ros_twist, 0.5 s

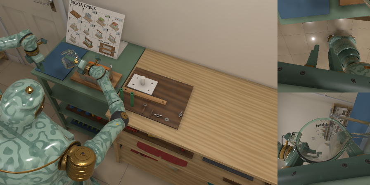R 536 230 186, -1 100 -2, 43 -2 -90, 85. L 398 329 187, -1 0 -100, -19 -98 0, 25. Base. Camera -49 -560 1123, 51 29 -81, 52 -85 2

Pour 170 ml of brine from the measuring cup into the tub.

right_twist: {linear: {x: 0.000, y: 0.000, z: 0.000}, angular: {x: 0.00, y: 0.00, z: 0.00}}
right_gripper: {position: 0.075}
left_twist: {linear: {x: 0.000, y: 0.000, z: 0.000}, angular: {x: 0.00, y: 0.00, z: 0.00}}
left_gripper: {position: 0.025}
cmd_vel: {linear: {x: 0.000, y: 0.000}, angular: {z: 0.000}}
